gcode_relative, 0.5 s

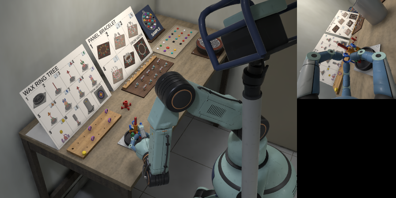R 367 78 115, 62 -78 -10, -11 3 -99, 20, tips 0 -19 131, 16 9 132, -15 9 132. Base. Camera -63 1022 1186, 29 -70 -65, -92 -39 1

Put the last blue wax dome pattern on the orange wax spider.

G91 G1 X8.0 Y-8.0 Z-2.2 A-0.3 B-0.3 C-0.1 S18.6
